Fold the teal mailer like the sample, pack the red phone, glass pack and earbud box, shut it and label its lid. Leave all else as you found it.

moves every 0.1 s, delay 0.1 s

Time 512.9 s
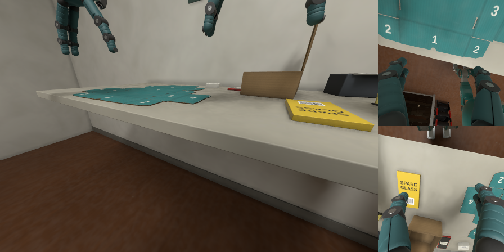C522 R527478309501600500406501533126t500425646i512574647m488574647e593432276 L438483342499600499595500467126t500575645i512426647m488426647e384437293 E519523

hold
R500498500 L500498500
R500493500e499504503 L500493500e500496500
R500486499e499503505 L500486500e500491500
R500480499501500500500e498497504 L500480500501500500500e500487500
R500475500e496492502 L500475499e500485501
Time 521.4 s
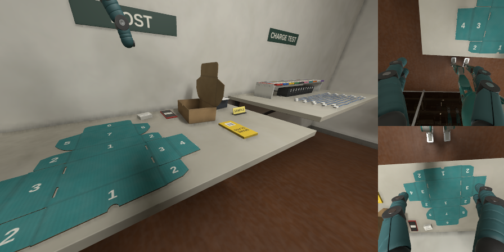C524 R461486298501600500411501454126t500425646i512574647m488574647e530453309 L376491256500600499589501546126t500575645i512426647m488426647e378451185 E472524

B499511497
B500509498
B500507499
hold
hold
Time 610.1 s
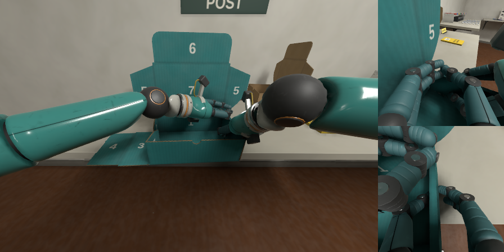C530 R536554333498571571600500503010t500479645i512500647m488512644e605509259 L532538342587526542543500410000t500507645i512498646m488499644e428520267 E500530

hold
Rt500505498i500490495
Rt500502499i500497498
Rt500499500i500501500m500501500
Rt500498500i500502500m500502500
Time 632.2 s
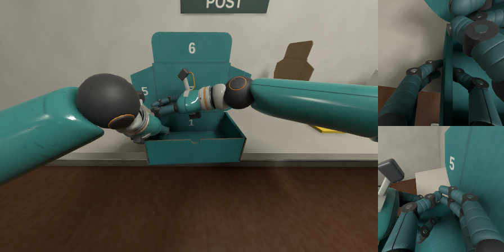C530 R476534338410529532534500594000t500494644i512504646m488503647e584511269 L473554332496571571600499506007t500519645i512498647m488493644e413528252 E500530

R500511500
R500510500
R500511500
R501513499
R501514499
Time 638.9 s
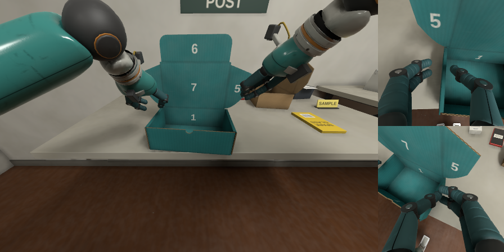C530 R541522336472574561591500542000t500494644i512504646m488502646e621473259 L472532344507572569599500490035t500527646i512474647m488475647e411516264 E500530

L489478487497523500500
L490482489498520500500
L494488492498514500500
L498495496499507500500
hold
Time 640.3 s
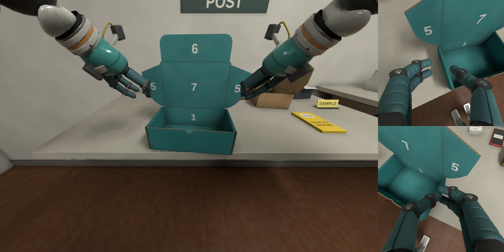C530 R541522336472574561591500542000t500494644i512504646m488502646e621473259 L467522338529574560590500456035t500527646i512474647m488475647e396508261 E500530

R501499499m500499500
R505494497t500489503i500511503m500511503
R510486494t500468504i500533503m500533503
R517474489500499500500t500455502i500547501m500546501
R524465485501498501500
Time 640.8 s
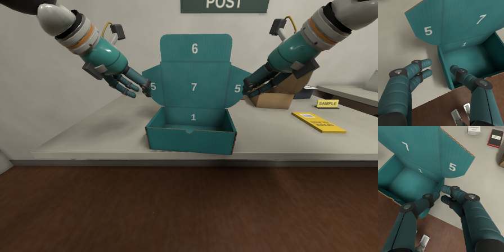C530 R544519335472574561591500542012t500483647i512513648m488512649e623471257 L467522338529574560590500456035t500527646i512474647m488475647e396507261 E500530

R528460483501498501500t500477497i500525497m500526497
R529458482501498501500
R528458482501498500500
R529458482501498500500m500503499
R529458483501497501500
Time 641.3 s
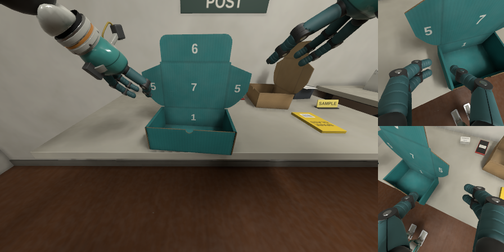C530 R558497325469572562589500545090t500445645i512553647m488553647e633456240 L467522338529574560590500456035t500527646i512474647m488475647e396508261 E500530

R529458483
R528460483500498501500
R526462484501498501500
R520471488501498500500
R513481492
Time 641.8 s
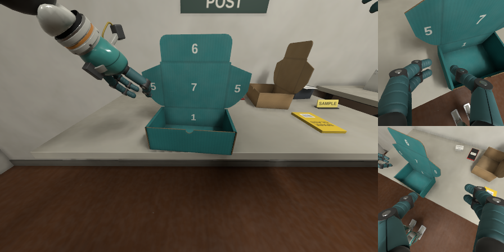C530 R573475316466570562588500548092t500445645i512554647m488554647e636441218 L467522338529574560590500456035t500527646i512474647m488475647e396508261 E500530

R506492496
hold
hold
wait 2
R500500501
R500499501
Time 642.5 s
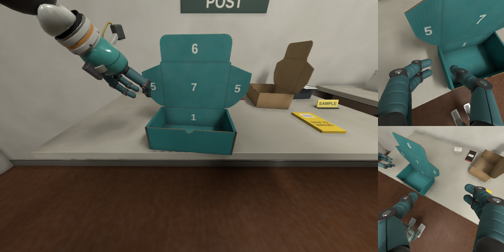C530 R577470314465571562587500549092t500445645i512554647m488554647e636439214 L467522338529574560590500456035t500527646i512474647m488475647e396508261 E500530

hold
hold
hold
B501499501
B502496505
B504492512
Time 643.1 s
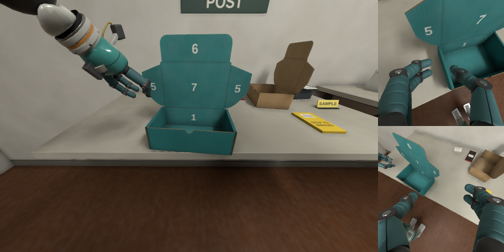C530 R577469314465570562587500549092t500445645i512554647m488554647e636439214 L467522338529574560590500456035t500527646i512474647m488475647e396508262 E500530

B507488518
B509484524
L501501501 B512481529
B514477534
B516474539
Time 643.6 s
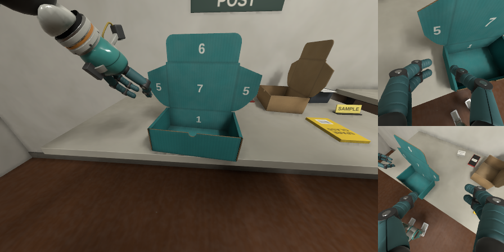C530 R577470314465571562587500549092t500445645i512554647m488554647e635439212 L467522338529574560590500456035t500527646i512474647m488475647e396508262 E500530

B517472543
R501500500 B519469547
B521467550
B522466553
B523464555
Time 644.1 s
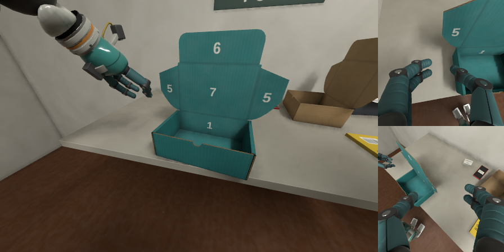C530 R577469314465571562587500549092t500445645i512554647m488554647e634439211 L467522338529574560590500456035t500527646i512474647m488475647e396508262 E500530

B523463556
B523463556
B523463557
B523464556
B522465554
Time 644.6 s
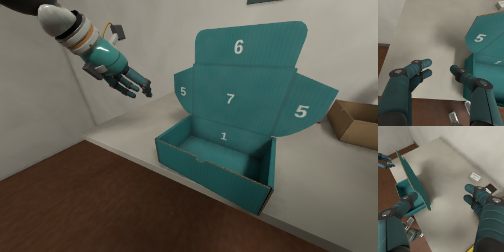C530 R577470314465571562587500549092t500445645i512554647m488554647e634439210 L467522338529574560590500456035t500527646i512474647m488475647e395508263 E500530

B522466552
B520467549
B519470546
B517472543
B515475538
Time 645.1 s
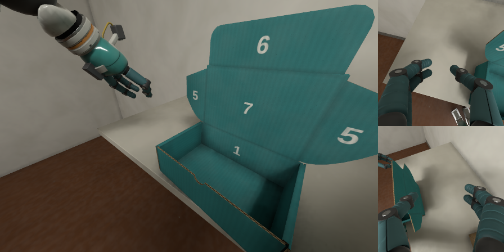C530 R577470314465571562587500549092t500445645i512554647m488554647e634439211 L467522338529574560590500456035t500527646i512474647m488475647e395508262 E500530

B513478533
B511482528
B509486522
B506489516
B504493510
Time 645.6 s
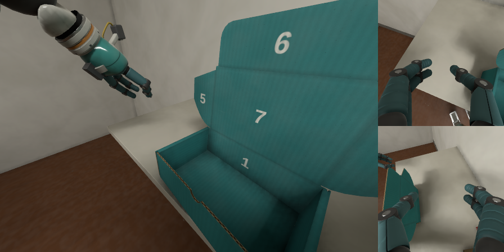C530 R577470314465571562587500549092t500445645i512554647m488554647e635439213 L467522338529574560590500456035t500527646i512474647m488475647e396508261 E500530

B502497505
hold
hold
hold
hold
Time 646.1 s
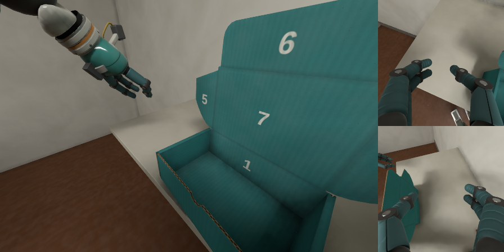C530 R577470314465571562587500549092t500445645i512554647m488554647e636439214 L467522338529574560590500456035t500527646i512474647m488475647e396508261 E500530

R507505501498503500500
R514511502496507501500
R525519502493512501500
R535526503490515501500
R541529504488518501500
